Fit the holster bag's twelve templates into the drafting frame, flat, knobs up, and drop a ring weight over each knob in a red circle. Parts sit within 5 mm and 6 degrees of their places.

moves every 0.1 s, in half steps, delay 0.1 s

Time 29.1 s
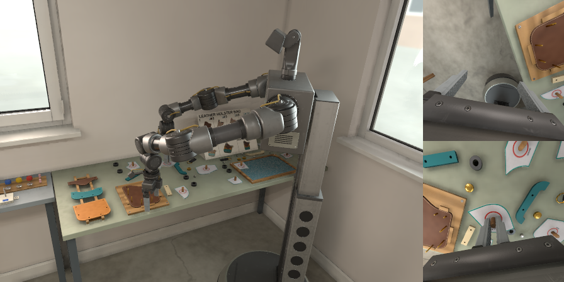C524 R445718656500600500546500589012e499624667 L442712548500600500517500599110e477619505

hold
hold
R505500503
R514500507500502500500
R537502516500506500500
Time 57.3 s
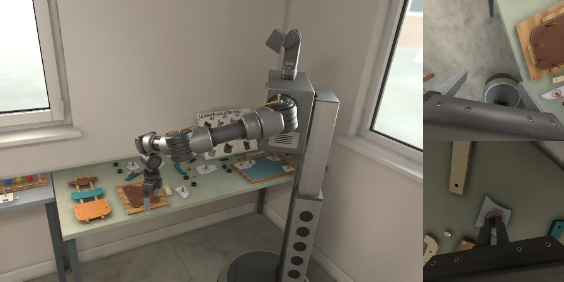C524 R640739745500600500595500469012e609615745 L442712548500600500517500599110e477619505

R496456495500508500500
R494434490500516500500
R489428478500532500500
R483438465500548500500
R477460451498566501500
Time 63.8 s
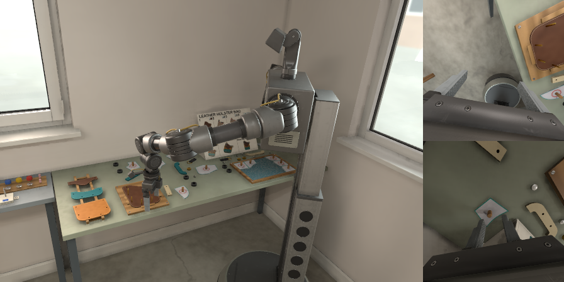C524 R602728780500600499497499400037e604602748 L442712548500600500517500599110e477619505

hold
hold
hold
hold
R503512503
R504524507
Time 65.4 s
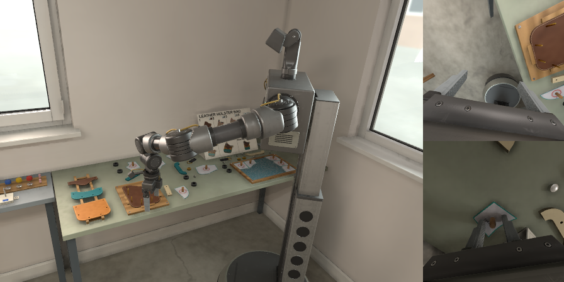C524 R602739782500600500497500400030e602615747 L442712548500600500517500599110e477619505

hold
hold
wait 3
R500490500
R500476497500498500500
R505450493500492500500
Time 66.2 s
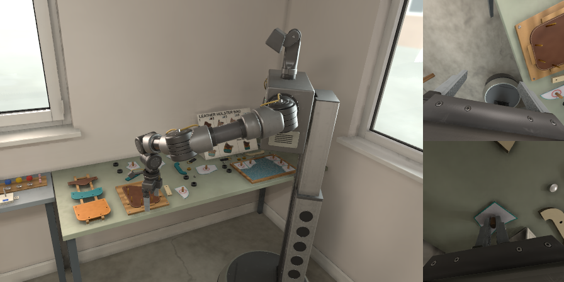C524 R602738782500600500497500400012e602615747 L442712548500600500517500599110e477619505

R511428485500482500500
R522426471500464500500
R532442454500446500500
R537466439500428500500
R541484431500418500500
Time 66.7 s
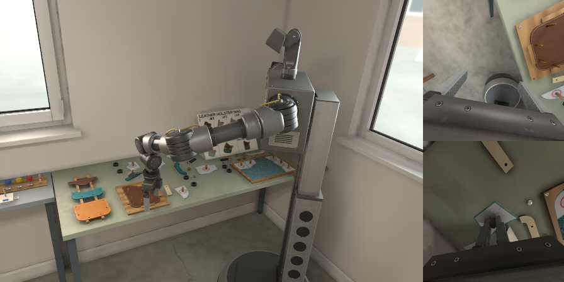C524 R607724775500600501526501403012e605597748 L442712548500600500517500599110e477619505

R539492425499410498500
R534494423499408498500
R530494422500406500500
R526494420498404501500
R519494418498402501500
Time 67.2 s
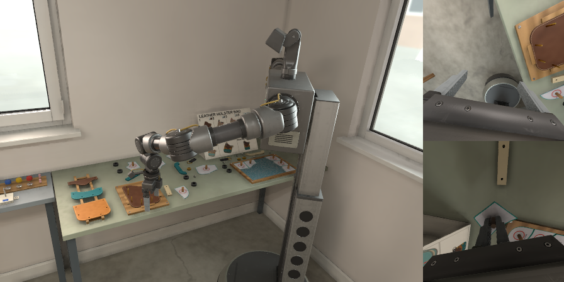C524 R616722757500600501586500449012e606590748 L442712548500600500517500599110e477619505

R514498417500402500500
R510500416500402500500
R504502415500402500500
R497502416500402500500
R490504417500402500500
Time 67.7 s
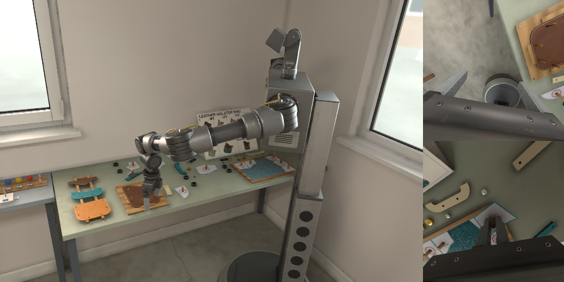C524 R618721736500600500595500530012e606591748 L442712548500600500517500599110e477619505

R484506416499402498500
R480506418498404501500
R475506419498408501500
R472508421500410500500
R470514425500418500500
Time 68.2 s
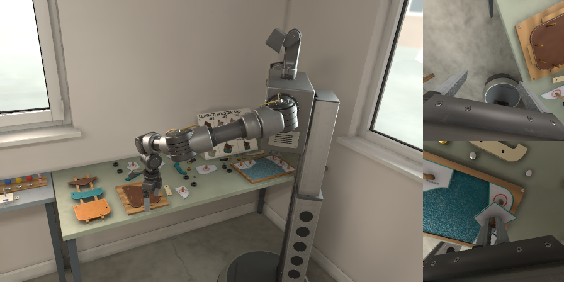C524 R613723716500600500544500590012e606597748 L442712548500600500517500599110e477619505

R471524435500428500500
R478540453500446500500
R484554469500464500500
R490546485500482500500
R495528494
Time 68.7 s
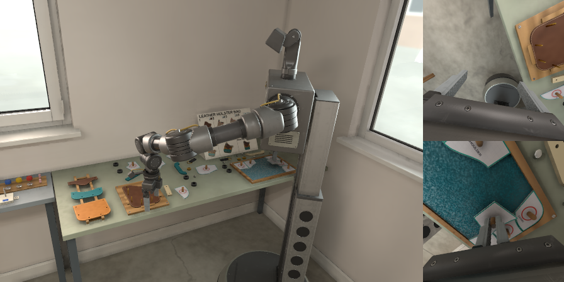C524 R608731703500600500496500600012e607611746 L442712548500600500517500599110e477619505

R499512498500498500500
hold
hold
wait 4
R501504502
R503510503
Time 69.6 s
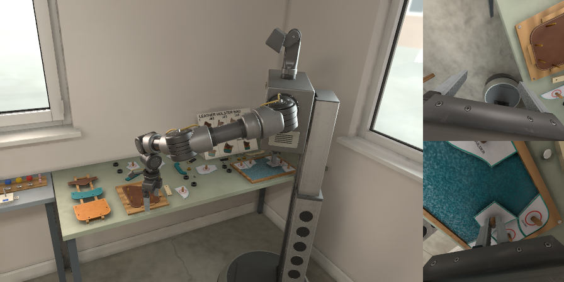C524 R607734703500600500494500600012e607615746 L442712548500600500517500599110e477619505

R501512502
R500510500
R501506502
R505504503
R504504502
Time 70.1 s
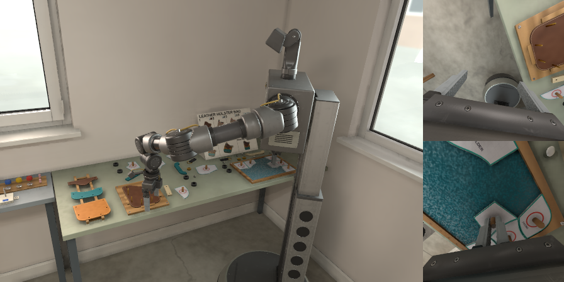C524 R608736704500600500494500600012e607616745 L442712548500600500517500599110e477619505

hold
R503502500
hold
hold
R503500500500500500514
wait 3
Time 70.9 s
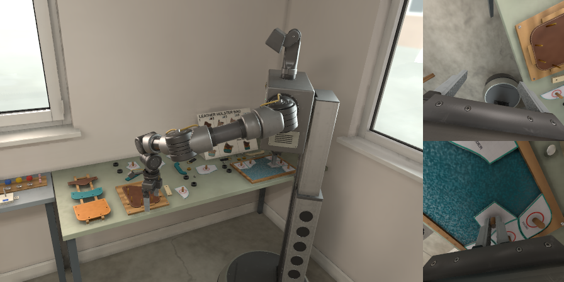C524 R608737704499600500494500600012e607617745 L442712548500600500517500599110e477619505

hold
hold
hold
hold
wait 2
R500492500
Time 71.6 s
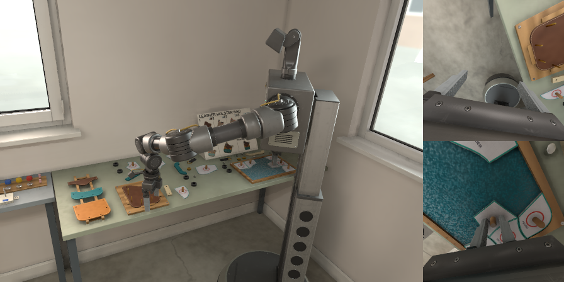C524 R609737704500600500494500600026e607617745 L442712548500600500517500599110e477619505

R500480500
R500456500
R500438500
R500434500
R500444500
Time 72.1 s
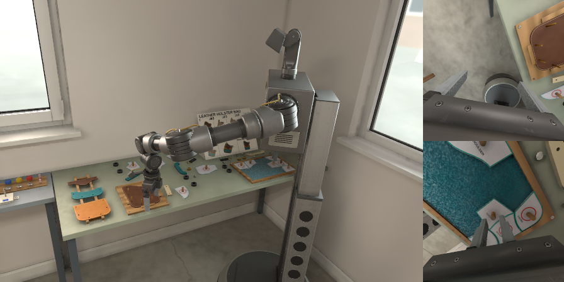C524 R608728704500600500494500600026e607610747 L442712548500600500517500599110e477619505

R500464500
R500482500
hold
hold
hold
B500500504
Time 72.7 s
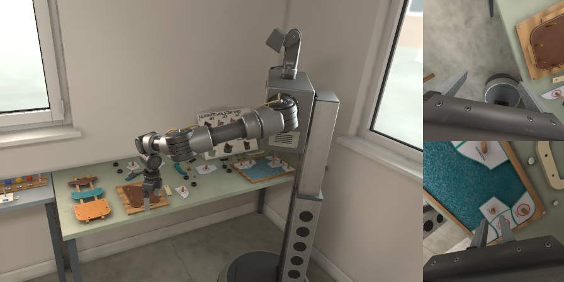C524 R608721704500600500494500600026e606603748 L442712548500600500517500599110e477619505

B500500515
B500500531
L499500496 B500500546
R497498497 B500500558
R497498497 L500500494 B500500566
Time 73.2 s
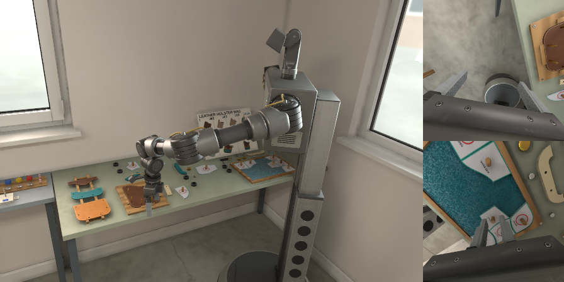C524 R599721705500600500486500599026e594603748 L446711536500600500509500600110e484619496

B500500572
R500500500 L502500499 B500500573
R500500500 B500500570
B500500563
B500500553
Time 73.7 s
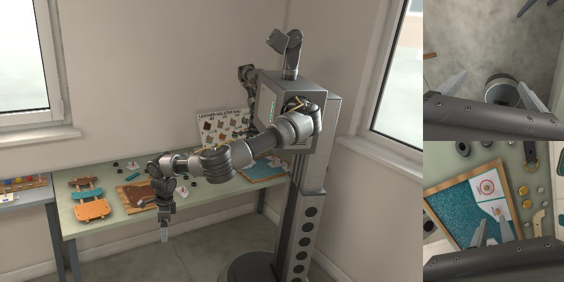C524 R569721702500600500462500592026e553603742 L464712499500600500483500599110e511619471

B500500541
L500500503 B500500524
R503500503 L498498504 B502500510
L497498505 B507500501
B516500499
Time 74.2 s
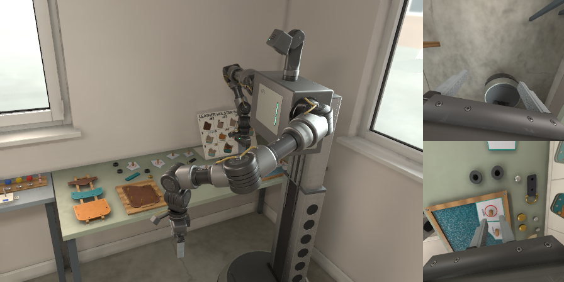C524 R555721697500600500450500587026e533603736 L476712483500600500471500596110e527619461

L497502500 B526500500
B536500501
B544500502
R499500498 B552500502
B558500501
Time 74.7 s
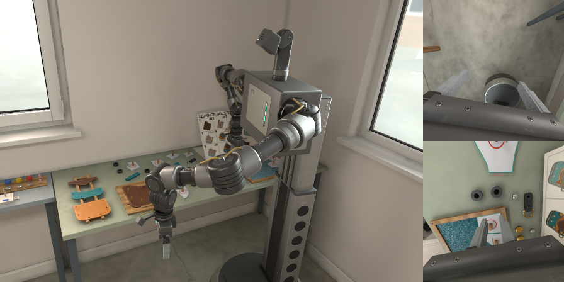C524 R541721693499600500450500587026e519603731 L461711479500600500471500596110e512619457

B564500501
B567500501
B571500502
B570500501
B570500501
